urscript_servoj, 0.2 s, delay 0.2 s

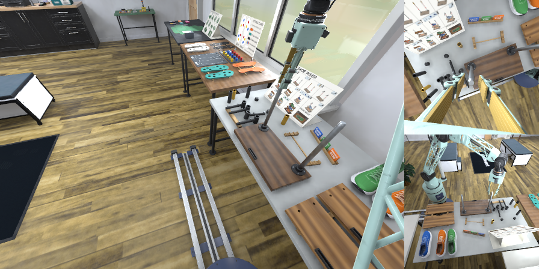R joints -24 37 74 0 69 -91, 835 355 361, 0 0 -100, -91 -42 0, 45. Torso joints 23. Base. Head 37 48. Camera 43 258 731, 53 41 -74, 61 -80 0
servoj([-0.4151, 0.6395, 1.2972, 0.0010, 1.2037, -1.5915])
rq_move(190)
set_torso([0.023])
set_base([0.000, 0.000, 0.0000])
set_head([0.6508, 0.8363])

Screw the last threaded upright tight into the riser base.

rq_move(254)
set_base([0.000, 0.000, 0.0003])
set_head([0.6493, 0.8365])
